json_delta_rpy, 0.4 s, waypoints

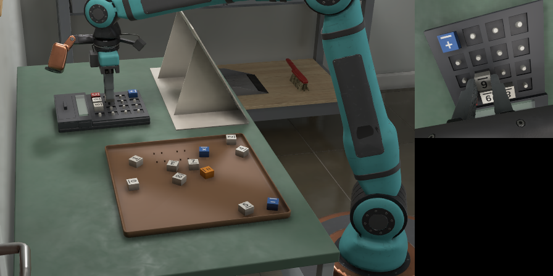R 715 -303 57, 0 1 -100, -4 100 1, 22. Base. Camera 821 1364 791, -19 -86 -46, -98 21 2

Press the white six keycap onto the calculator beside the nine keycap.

{"arm": {"position": {"x": -0.3, "y": 0.2, "z": -17.5}, "grip": 0.00}}
